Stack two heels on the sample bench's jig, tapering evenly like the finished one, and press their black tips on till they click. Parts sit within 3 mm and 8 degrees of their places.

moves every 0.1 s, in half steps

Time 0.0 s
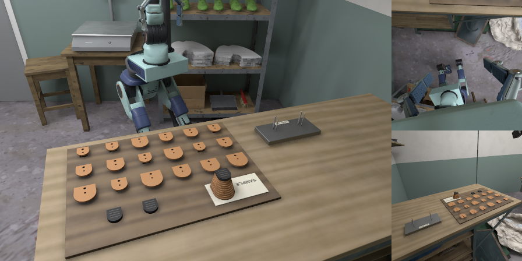C534 R468571528499600500420500440138e451513614

hold
R500496500
R500482500e500482500
R500466500e500464500
R500454500e500456500
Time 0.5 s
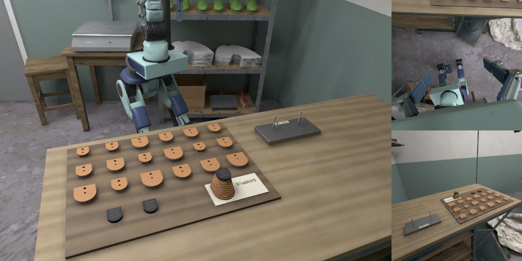C534 R468566528499600500420500440138e451509614

R500448500e500458498
R500448500e500458498
R500458500e500458500
R500460500e500458500
R500460500e500458500
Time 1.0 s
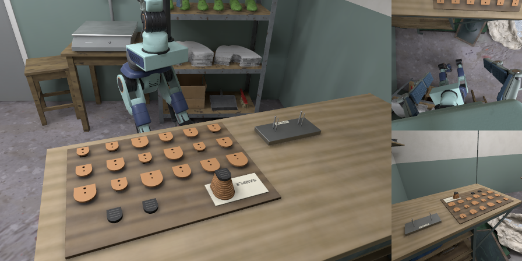C534 R468554528499600500420500440138e451498613

R500462500e500458500
R500472500e500458502
R500486500e500474502
hold
hold
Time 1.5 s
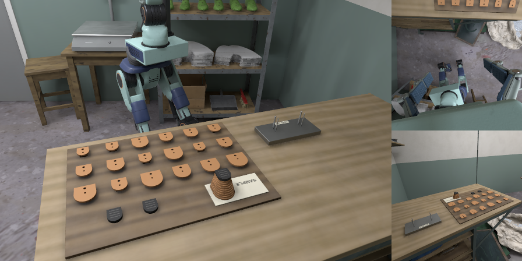C534 R468548528499600500420500440138e451490614

hold
hold
hold
B505500496
B517499487
B531498476
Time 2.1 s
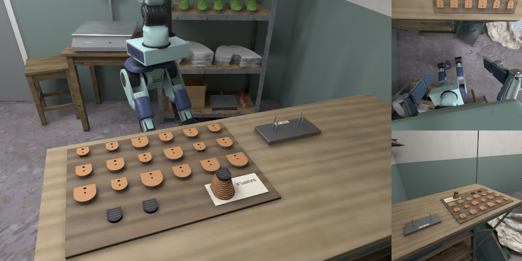C534 R468548524500600500418500442138e452490611

B544498466
B553497459
B558496455
B560496453
B559496454
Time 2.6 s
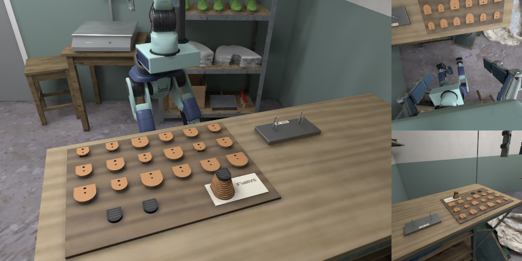C534 R465548495500600500410500456138e464490585

B556496456
B548497462
B536498471
B523499482
B510499492
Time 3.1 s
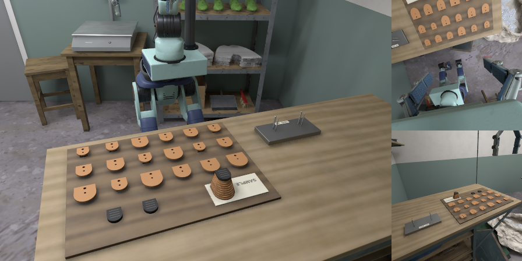C534 R460548475500600501406500467138e470490563

hold
hold
hold
hold
hold
hold
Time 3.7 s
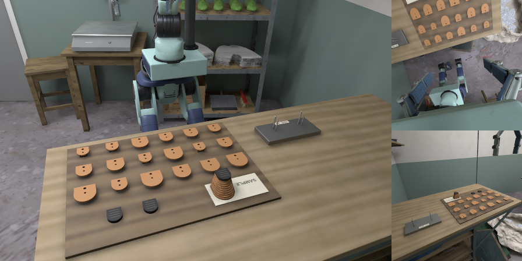C534 R460548476499600501406500467138e469490563

R509508495500500500460
R520520485500500500460
R536534472500500500460
R549548464500500500460
R559556459500500500462
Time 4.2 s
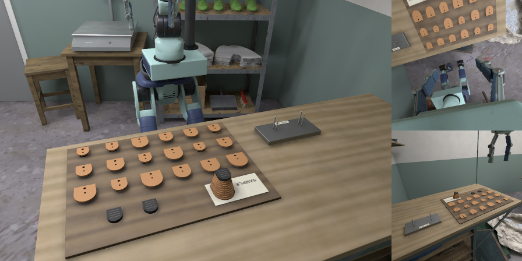C534 R468555470499600501406500467099e471491558

R566560456
R568562452
R568564452
R566564454
R566562454
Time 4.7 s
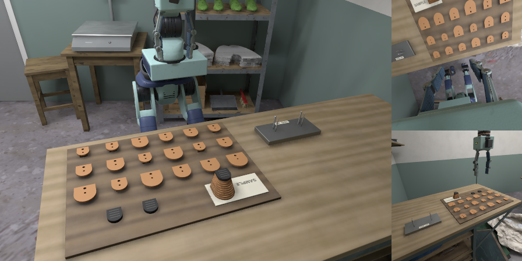C534 R484571459499600501406500467076e476495545

R568562452498498498500
R568562452
R568562454
R568564452
R566562452
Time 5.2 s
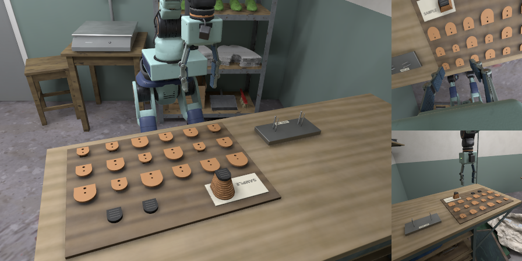C534 R504590444499600501406500466076e484504529

R566564452
R568566454
R566566454
R562568454
R558574457
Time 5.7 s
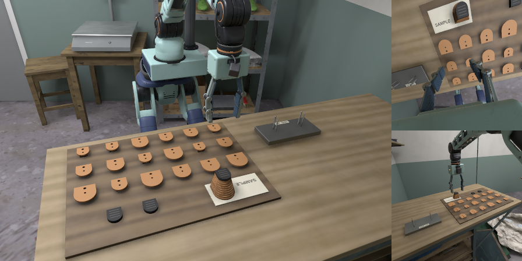C534 R522608432499600501406500466076e494520513

R553578462
R544578469
R529572477
R518562485
R509542493
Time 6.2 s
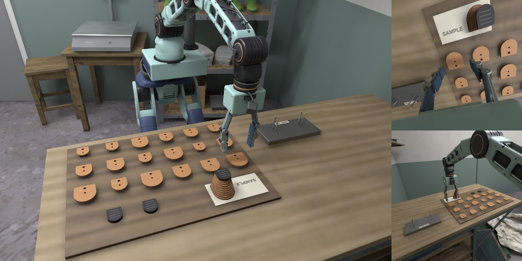C534 R532627425499600501406500466076e501537504

R502524498
R500512500
R500506498
hold
hold
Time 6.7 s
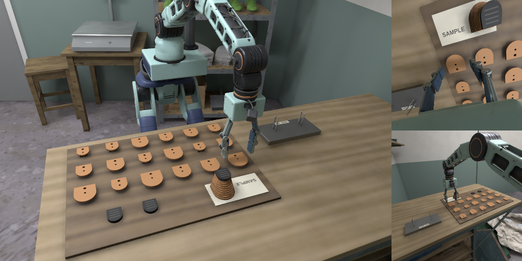C534 R532632424500600500406500466076e501538503

hold
hold
R504510499
R506522501
R506528501
R502526500
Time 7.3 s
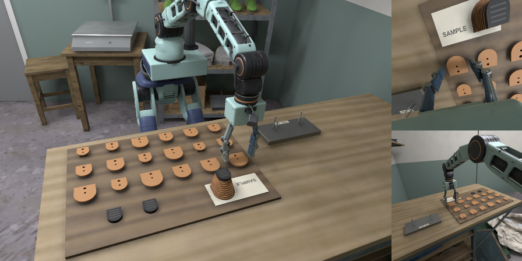C534 R533636424500600500406500466076e502540502

R500518500
R500508500
hold
hold
R500500498498500500475
hold
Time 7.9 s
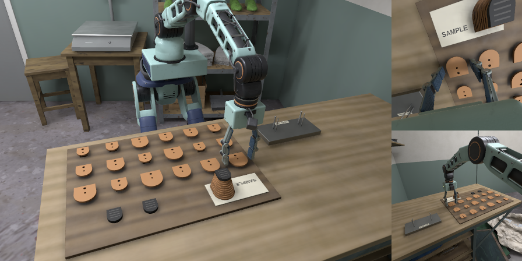C534 R533638424500600500406499466076e502540502

hold
hold
hold
hold
R498492502
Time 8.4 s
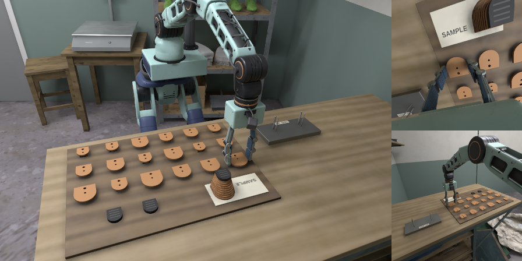C534 R533638424500600499406499466059e502540502

R498478502
R503454504
R509428507
R525420519
R550432539
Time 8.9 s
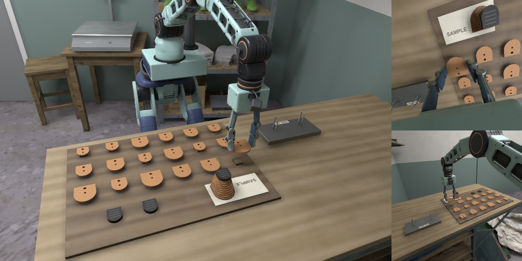C534 R536624426500600499406499466059e502534506

R573456556
R582482565
R584498564502500500500
R585502566
R589500568
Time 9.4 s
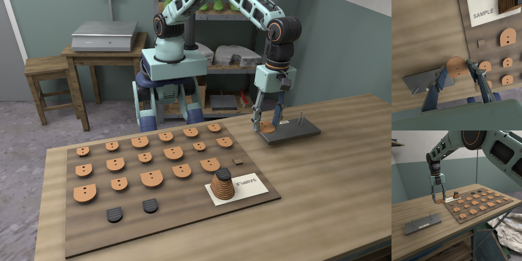C534 R555619441499600499406499466059e511528515

R589500568
R587502568
R587502568
R587500566
R584500564
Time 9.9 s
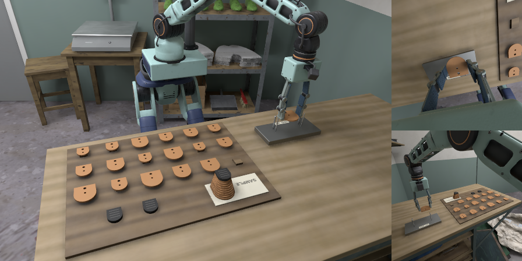C534 R582619461499600499406499466059e523529524

R576502560
R564506551
R545510534
R527514520
R514512510
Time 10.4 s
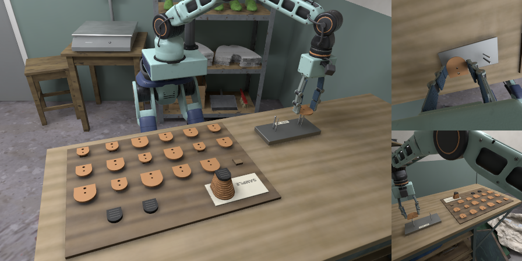C534 R597621472499600499406499466059e531533528

hold
hold
R500500500
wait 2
R502506500
R504510499500500502500
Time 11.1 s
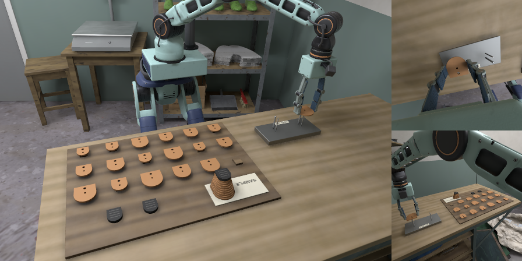C534 R598622473500600500406500466059e531534528

R504512499
R502510500
R500508500
R500508500
hold
